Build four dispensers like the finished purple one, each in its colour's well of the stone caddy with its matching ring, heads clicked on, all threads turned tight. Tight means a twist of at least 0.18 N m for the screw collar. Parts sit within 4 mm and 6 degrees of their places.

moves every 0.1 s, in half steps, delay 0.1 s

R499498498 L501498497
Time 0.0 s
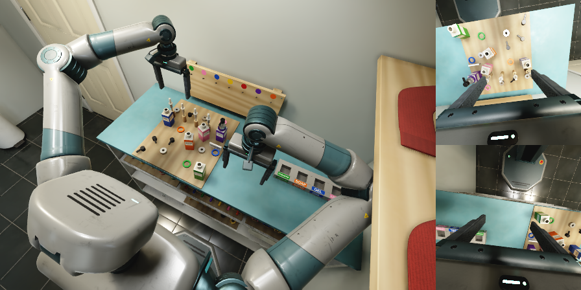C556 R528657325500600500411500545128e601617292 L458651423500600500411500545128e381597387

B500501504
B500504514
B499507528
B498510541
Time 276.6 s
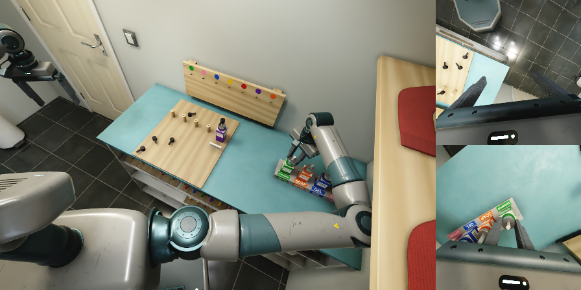C556 R593694360500600500478500598035e594632275 L342651401500600500400500490128e296597330

R498500496500654500500
R498500496500654500500
R498500496500654500500
R498500496500654500500
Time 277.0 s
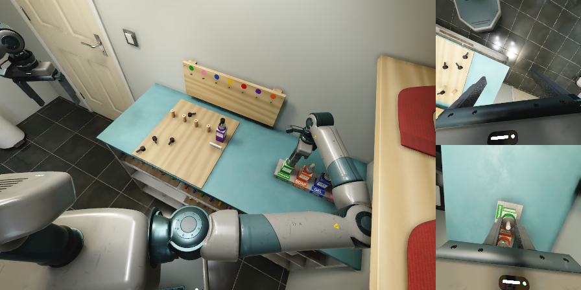C556 R593694360500600500550500587035e594632275 L342651401500600500400500490128e296597330

R498502496498654500500
R498502496498654500500e501504506
R498502496498654500500
R498500496498654500500
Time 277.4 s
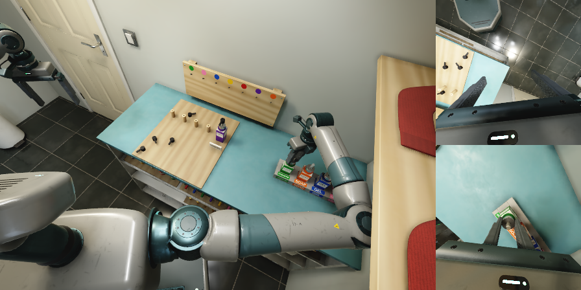C556 R593694360500600500598500520035e594632275 L342651401500600500400500490128e296597330

R498500496498654500500
R498500496498654500500
R498500496498654500500e501504506
R498500496500652500500
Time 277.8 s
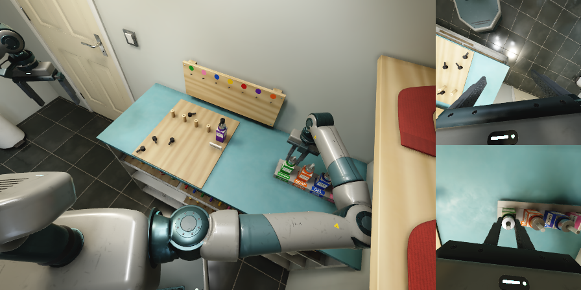C556 R594694360500600500579500439035e594632275 L342651401500600500400500490128e296597330

R498500496500652500500
R498500496500652500500
R498500498498654500500
R498500498498654500500e501504508
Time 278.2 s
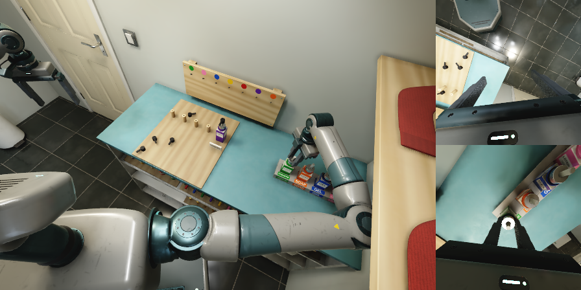C556 R594694360500600500496500400035e594632275 L342651401500600500400500490128e296597330

R496500498498654500500
R496500498500652500500
R498500498500650500500
R498500498500618500500
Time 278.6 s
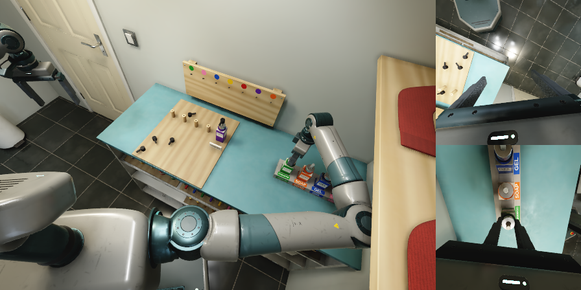C556 R594694360500600500430500429035e594632275 L342651401500600500400500490128e296597330

R498500498500574500500
hold
hold
hold
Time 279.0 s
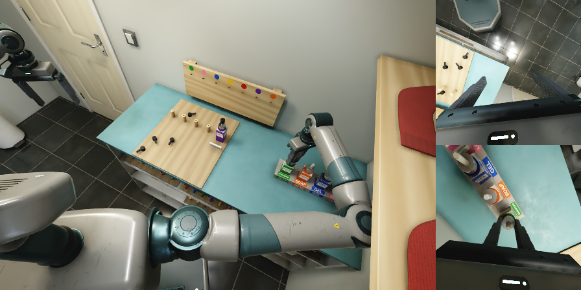C556 R594694360500600500407500464035e594632275 L342651401500600500400500490128e296597330

hold
R498498498500498500511
R498498498500488500500
R498496498500452500500
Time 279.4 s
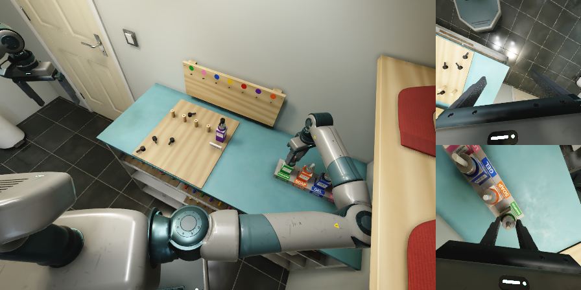C556 R594694360500600500407500464046e594632275 L342651401500600500400500490128e296597330

R498496498500410500500e502506502
R498496496500376500500
R498496498500360500500
R498496498500354500500
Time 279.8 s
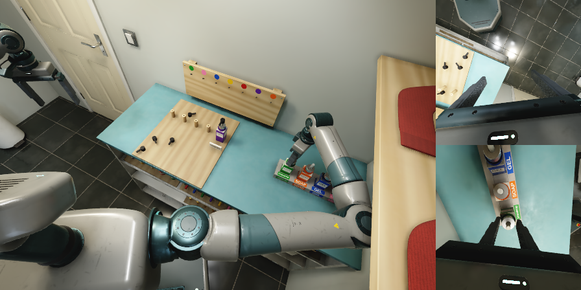C556 R594694360500600500434500425046e594632275 L342651401500600500400500490128e296597330

R498498498500352500500
R498498498500350500500
R498498498500350500500e502504504
R498496498500350500500
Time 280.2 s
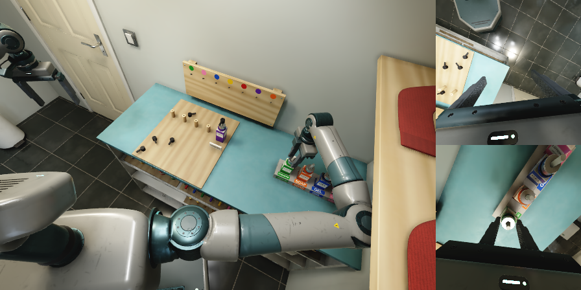C556 R594694360500600500521500402046e594632275 L342651401500600500400500490128e296597330

R498496498500350500500
R498498498500350500500
R498498498500350500500
R498498498500350502500e502504504
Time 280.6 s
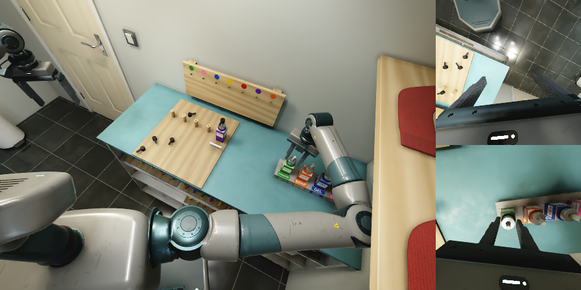C556 R594694360500600500581500441046e594632275 L342651401500600500400500490128e296597330

R498496498500350502500
R498496498500348500500
R498498498500348500500
R498498498500350500500
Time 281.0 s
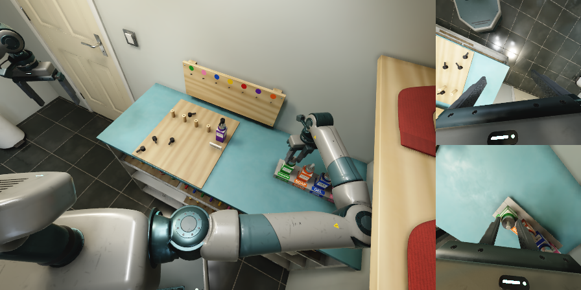C556 R594694360500600500598500520046e594632275 L342651401500600500400500490128e296597330

R498498498500350500500e502504504
R498498498500350500500
R498496498500350500500
R498496498500350500500
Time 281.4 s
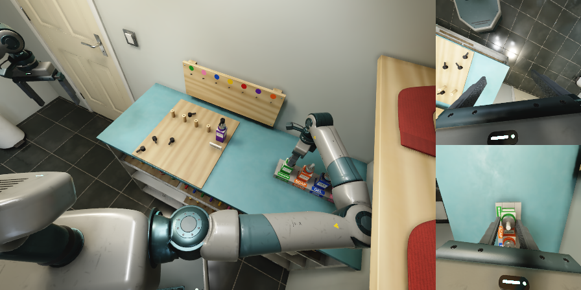C556 R594694360500600500541500591046e594632275 L342651401500600500400500490128e296597330

R498496498500350500500
R498498498500350500500
R498498498500350500500e502504504
R498498498500350500500
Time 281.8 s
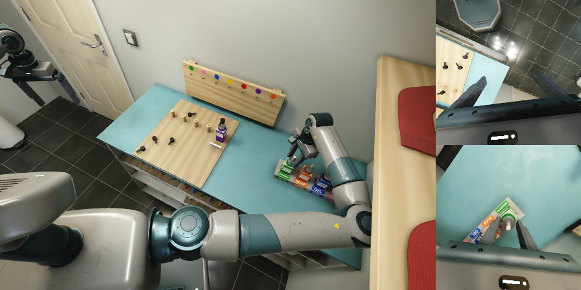C556 R594694360500600500470500595046e594632275 L342651401500600500400500490128e296597330

R498496498500358500500
R498498498500396500500
R498496498500440500500
hold
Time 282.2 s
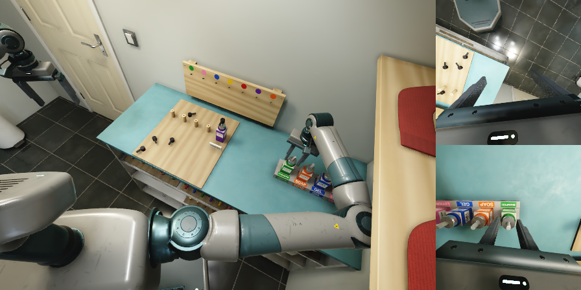C556 R594694360500600500414500550046e594632275 L342651401500600500400500490128e296597330

hold
hold
R498498498
R498498498500500500484
R498498498500504500500
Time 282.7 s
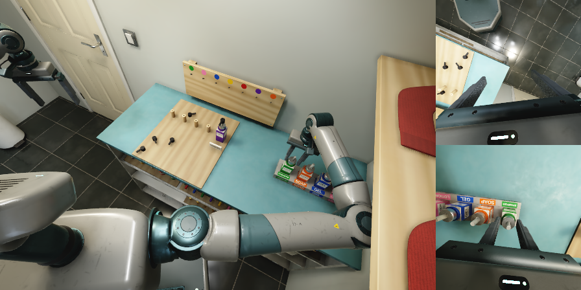C556 R594694360500600500412500547046e594632275 L342651401500600500400500490128e296597330

R498498498500516500500
R498500498500554500500
R498500498500594500500
R498500498500626500492e502504504
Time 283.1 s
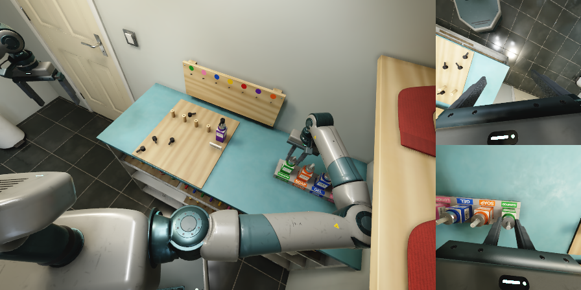C556 R594694360500600500420500561035e594632275 L342651401500600500400500490128e296597330

R498500498500642500500
R498500498500648500500
R498500498500648500500
R498500498500650500500
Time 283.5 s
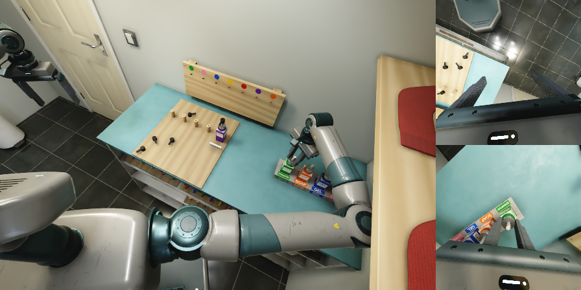C556 R594694360500600500485500599035e594632275 L342651401500600500400500490128e296597330

R498500498500650500500e502504502
R498500496500650500500
R498500496500650500500
R498500496500648500500
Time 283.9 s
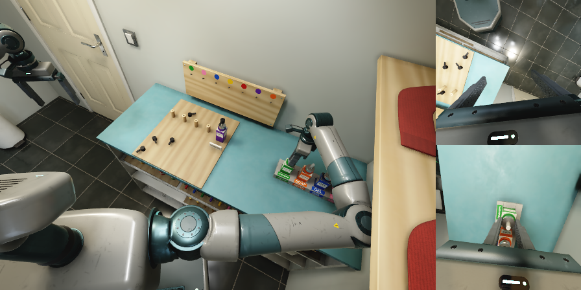C556 R594694360500600500554500584035e594632275 L342651401500600500400500490128e296597330

R498500498500650500500
R498500498500650500500e502504504
R498500498500650500500
R498500498500648500500
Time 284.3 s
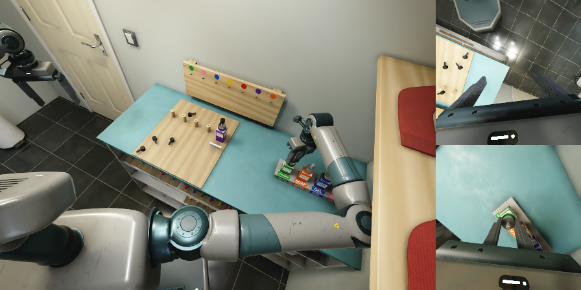C556 R594695360500600500600500506035e594632275 L342651401500600500400500490128e296597330

R498500496500648500500
R498500496500650500500
R498500496500650500500
R498500498498650500500e501504506
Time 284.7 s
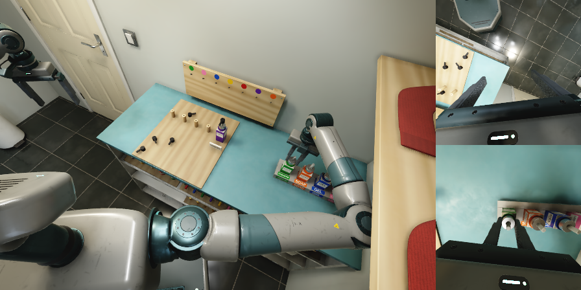C556 R594695360500600500572500431035e594632275 L342651401500600500400500490128e296597330

R498500498498650500500
R498500498498650500500
R498500496500650500500
R498500496500650500500
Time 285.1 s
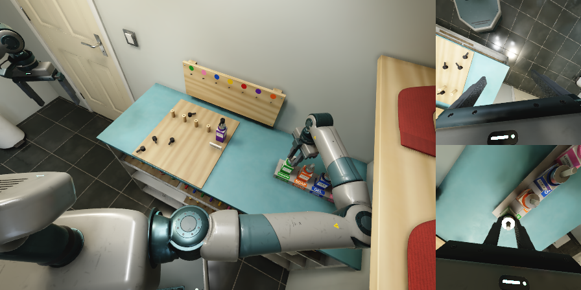C556 R594695360500600500497500400035e594632275 L342651401500600500400500490128e296597330

R498500496500648500500e502504504
R498500498500648500500
R498500498498642500500
R498500498498604500500
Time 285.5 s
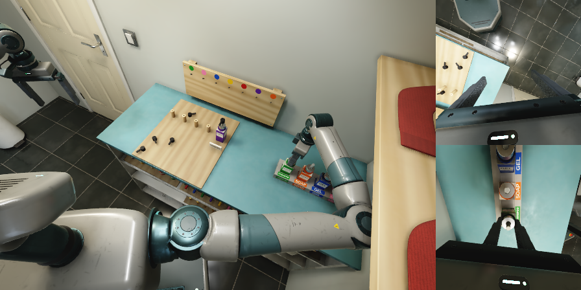C556 R594695360500600500432500427035e594632275 L342651401500600500400500490128e296597330

R498500498500560500500
hold
hold
hold
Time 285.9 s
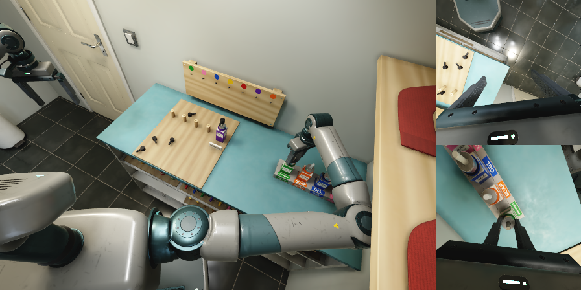C556 R594695360500600500407500464035e594632275 L342651401500600500400500490128e296597330

hold
R498498496500496500511
R498498496500488500500
R498498498500450500500
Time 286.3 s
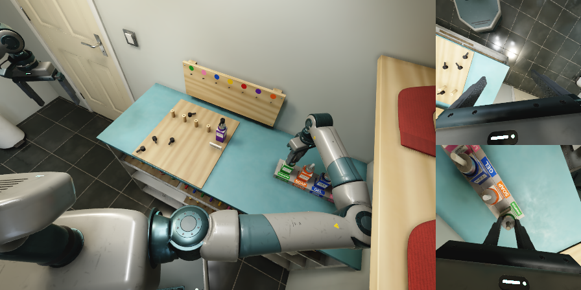C556 R594695360500600500406500465035e594632275 L342651401500600500400500490128e296597330

R496496498500410500500
R496496498500376500500
R498496498500360500500e501506506
R498496498500354500500
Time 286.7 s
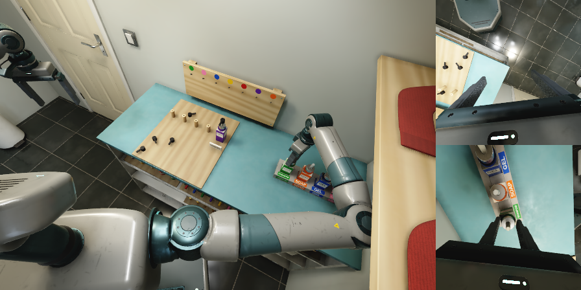C556 R593695360500600500427500431046e594631275 L342651401500600500400500490128e296597330

R498496498500352500500
R498498498500350500500
R498498498500350500500
R498498498500350500500
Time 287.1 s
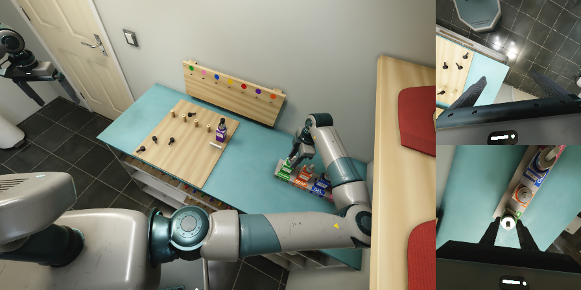C556 R594695360500600500511500401046e594632275 L342651401500600500400500490128e296597330

R498496498500350500500
R498498498500350500500e502504504
R498498498500350500500
R498496498500350500500
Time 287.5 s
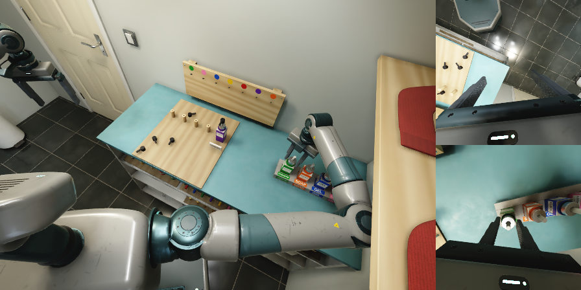C556 R593695360500600499574499433046e594632275 L342651401500600500400500490128e296597330

R498496498500350500500
R498496498500350502500
R498498498500350502500e502504502
R498498498500350500500
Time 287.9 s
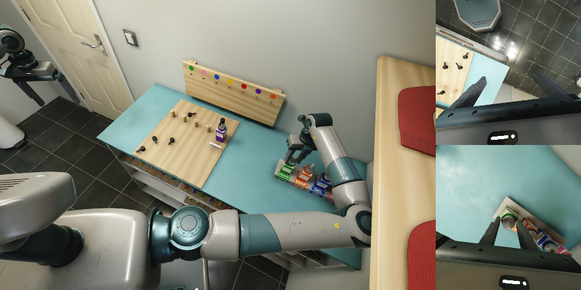C556 R593695360500600500598500520046e594632275 L342651401500600500400500490128e296597330

R498498498500350500500
R498498498500350500500
R498498498500350500500
R498496498500350500500e502504504
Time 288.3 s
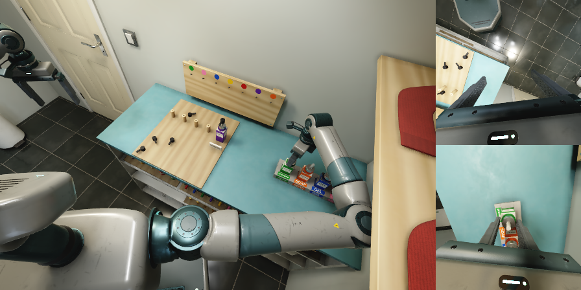C556 R593695360500600500560500580046e594632275 L342651401500600500400500490128e296597330

R498496498500350500500
R498496498500350500500
R498498498500350500500
R498498498500350500500
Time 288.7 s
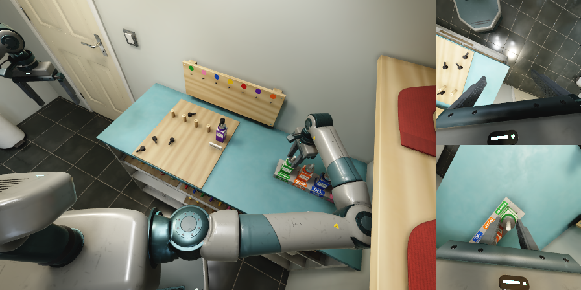C556 R594695360500600500481500598046e594632275 L342651401500600500400500490128e296597330

R498498498500356500500
R498498498500396500500e501506506
R498496498500440500500
hold
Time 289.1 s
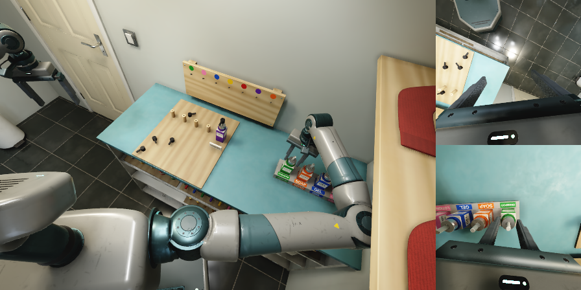C556 R593695360500600500415500553046e594632275 L342651401500600500400500490128e296597330

hold
hold
hold
R498498498500504500484
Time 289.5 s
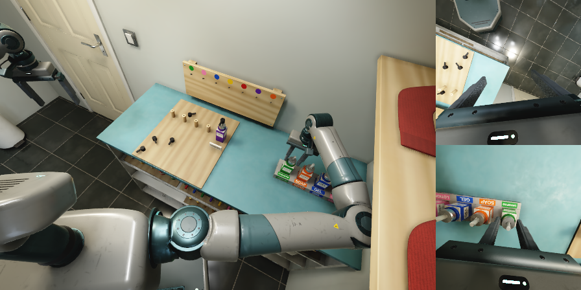C556 R593695360500600500412500547046e594632275 L342651401500600500400500490128e296597330

R498498498500514500500
R498498498500552500500
R498498498500594500500
R498498498500626500500
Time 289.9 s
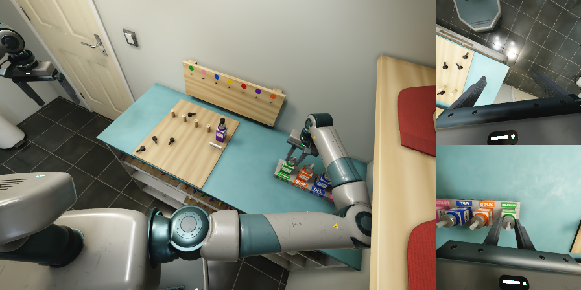C556 R593695360500600500425500566035e594632275 L342651401500600500400500490128e296597330

R498500498500640500493
R500500498500646500500
R500498498500648500500e502504504
R500500496500648500500
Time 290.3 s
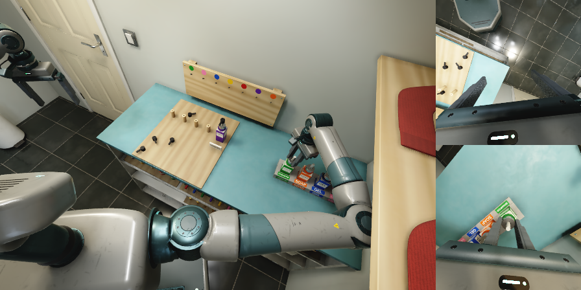C556 R593695360500600500484500599035e594632275 L342651401500600500400500490128e296597330

R498500496500648500500
R498500496498648500500
R498500496498648500500
R498500496498648500500e501504506
